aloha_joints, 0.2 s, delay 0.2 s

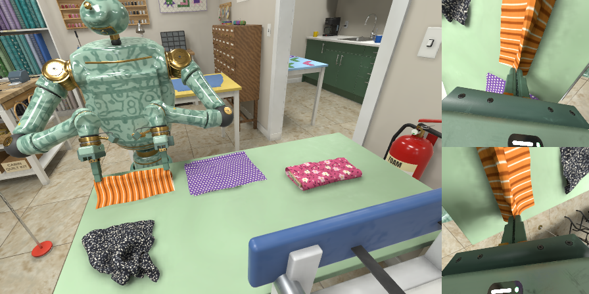R joints 49 34 -63 132 78 -133 33, 416 -130 862, 42 -1 -91, 91 -2 42, 2. L joints 50 32 -66 130 76 -132 32, 421 111 860, 43 0 -90, -90 1 -43, 2. Torso joints 290. Base. Camera 1131 165 1338, -84 19 -51, 25 97 -5
[0.877, 0.551, -1.144, 2.265, 1.328, -2.306, 0.564, 0.02, 0.851, 0.601, -1.107, 2.302, 1.356, -2.320, 0.576, 0.02, 0.290, 0.000, 0.000, 0.000]

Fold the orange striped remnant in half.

[0.768, 0.578, -1.235, 2.320, 1.081, -2.237, 0.562, 0.03, 0.730, 0.631, -1.202, 2.370, 1.095, -2.255, 0.580, 0.03, 0.290, 0.000, 0.000, 0.000]
